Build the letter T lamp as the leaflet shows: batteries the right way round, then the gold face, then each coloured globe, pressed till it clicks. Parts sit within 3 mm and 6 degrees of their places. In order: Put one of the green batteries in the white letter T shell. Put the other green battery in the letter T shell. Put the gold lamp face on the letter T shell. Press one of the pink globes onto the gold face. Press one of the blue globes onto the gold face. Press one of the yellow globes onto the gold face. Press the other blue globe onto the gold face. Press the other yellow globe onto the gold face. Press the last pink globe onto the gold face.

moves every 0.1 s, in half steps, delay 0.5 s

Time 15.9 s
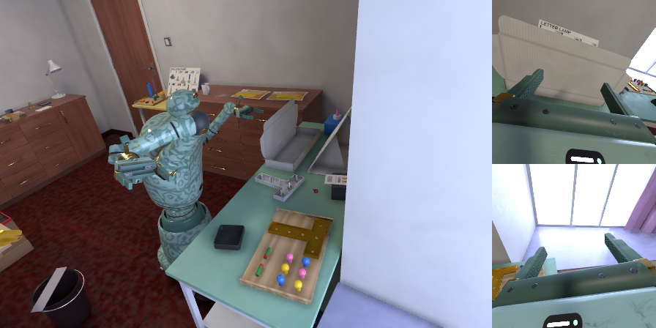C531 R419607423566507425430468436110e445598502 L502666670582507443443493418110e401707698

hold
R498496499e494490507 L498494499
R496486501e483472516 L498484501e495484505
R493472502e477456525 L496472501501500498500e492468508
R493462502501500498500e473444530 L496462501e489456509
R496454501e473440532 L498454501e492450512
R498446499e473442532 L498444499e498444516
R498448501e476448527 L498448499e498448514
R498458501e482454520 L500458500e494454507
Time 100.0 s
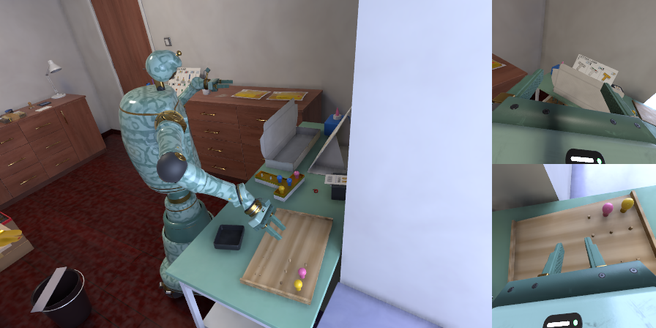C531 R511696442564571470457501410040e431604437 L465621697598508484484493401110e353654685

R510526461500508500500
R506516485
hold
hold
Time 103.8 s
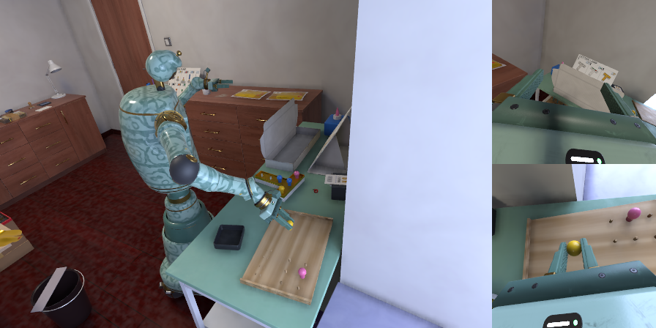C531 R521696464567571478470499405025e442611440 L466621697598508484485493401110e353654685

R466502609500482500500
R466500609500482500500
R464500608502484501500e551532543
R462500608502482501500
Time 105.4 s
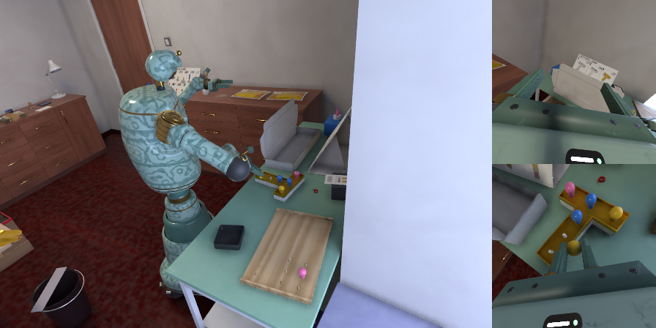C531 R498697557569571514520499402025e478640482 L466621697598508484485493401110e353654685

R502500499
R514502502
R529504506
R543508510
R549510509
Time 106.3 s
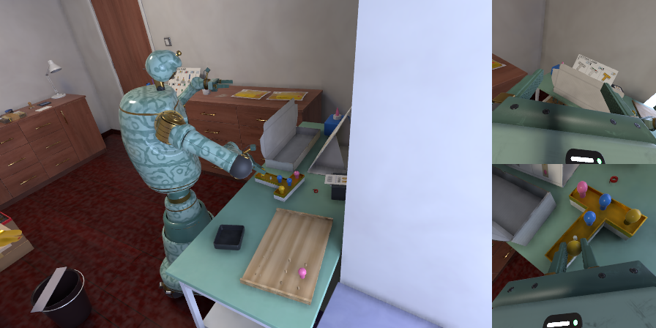C531 R503699561569571515522499402025e480640485 L466621697598508484485493401110e353654685

R498514499
R498514499
R498508499
hold
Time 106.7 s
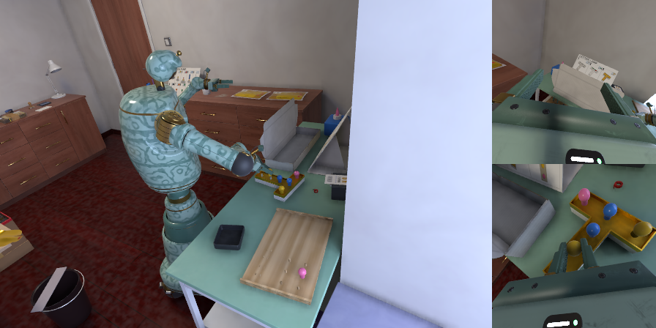C531 R511702563569571515522500402025e481639487 L466621697598508484485493401110e353654685

hold
R500508500
R500518500
R498522499
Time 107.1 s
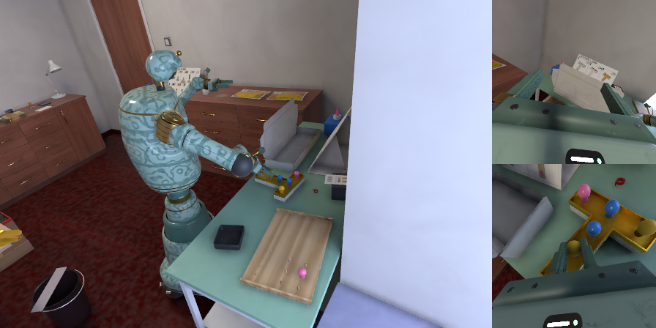C531 R511705563569571515522500402025e480640487 L466621697598508484485493401110e353654685

R499522498
R499524498
hold
R499512498
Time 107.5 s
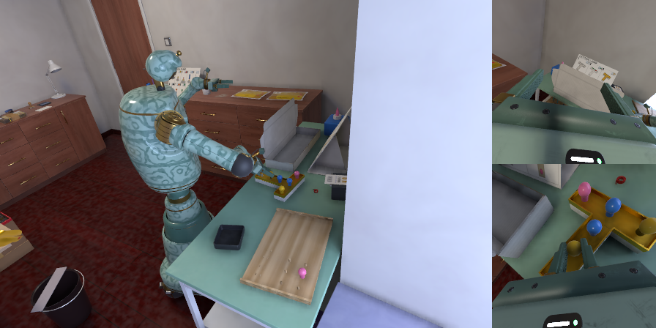C531 R511706563569571515522500402025e480641488 L466621697598508484485493401110e353654685

R499502498
R499496498e506488500
R498490499
hold
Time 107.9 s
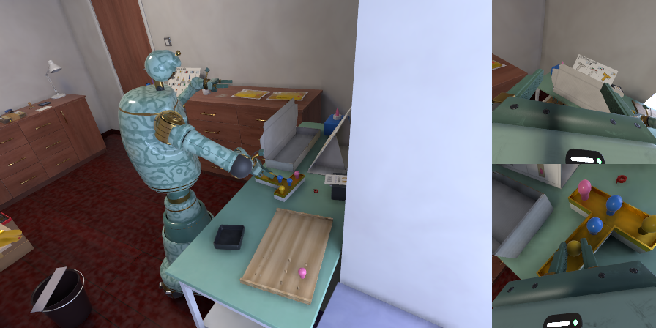C531 R511707563571569516522500402025e479642488 L465620697598507484484493401110e353654685

R500494500
hold
hold
R498502499
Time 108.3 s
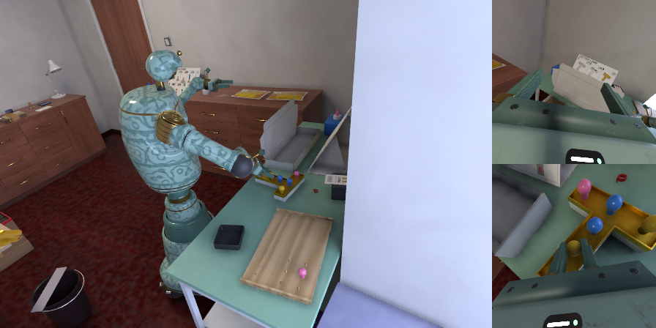C531 R511707563569571515522500402025e480640488 L466621697598508484485493401110e353654685

R498506499500500500512
R500506500
hold
hold
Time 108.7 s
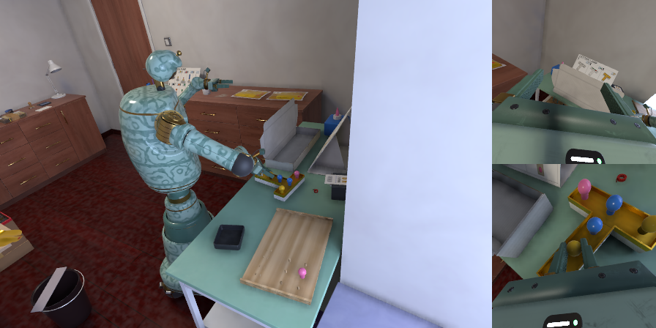C531 R511706563569571515522500402025e480640488 L466621697598508484485493401110e353654685

R499496498
R491478494
R486460482499502502500
R487456449497508510500
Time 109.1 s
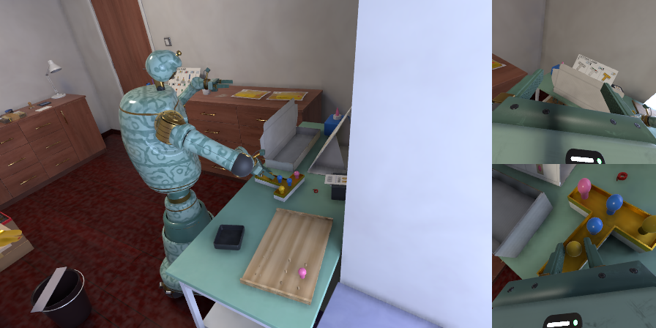C531 R511707563568571515522500402037e480641488 L466621697598508484485493401110e353654685

R490462416495512517503
R497474398497516520500
R501486390496516522500
R503496389496518522500
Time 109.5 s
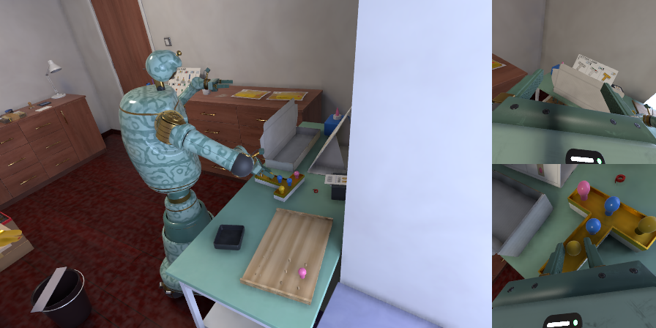C531 R509703561568572515521500402037e480639485 L466621697598508484484493401110e353654685

R504500387497518520500
R506500388499518518500
R506500388500518516500
R505502389499516512500
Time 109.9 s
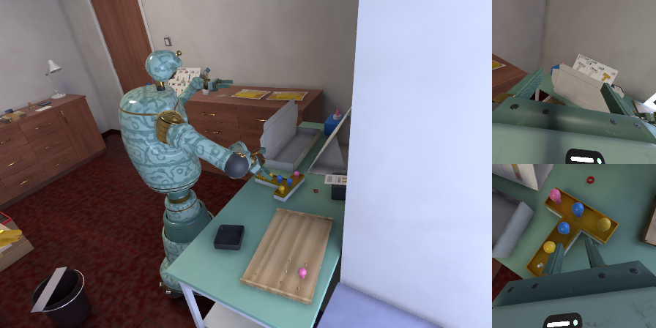C531 R508697541559581507511500401040e475629469 L466621697598508484484493401110e353654685

R507502390499516510500
R507500392500518508500
R507500392501518504500
R507500390499516502500
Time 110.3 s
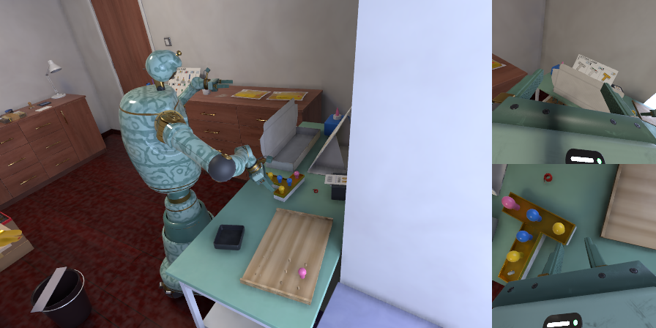C531 R509697516547588499498500400040e463620453 L466621697598508484484493401110e353654685

R509498389499516498500
R511498391499518496500
R509498391498518493500
R509498389496518491500
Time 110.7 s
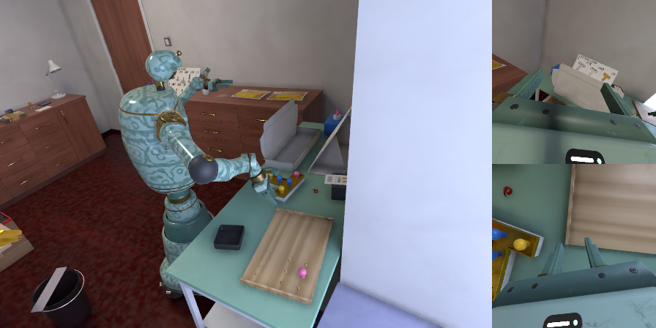C531 R510697493541591494485500401040e450614444 L466621697598508484484493401110e353654685

R509498389495518488500e462488488 Le498500499
R511496391495516486500
R513496390494516484500
R512500387493516481500
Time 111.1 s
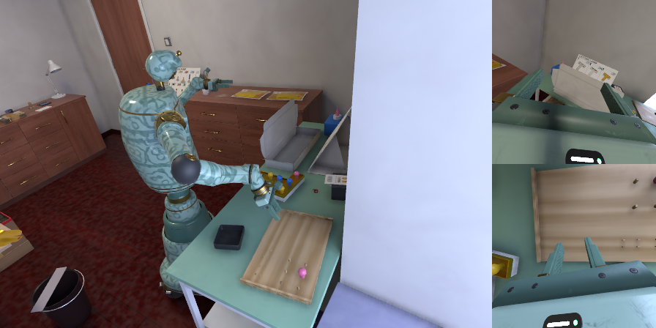C531 R511697469543590488473500404040e440608439 L466621697598508484484493401110e353654685

R514502388491518479500
R517508393489518480500
R520514402489516480500
R521520429492512485500
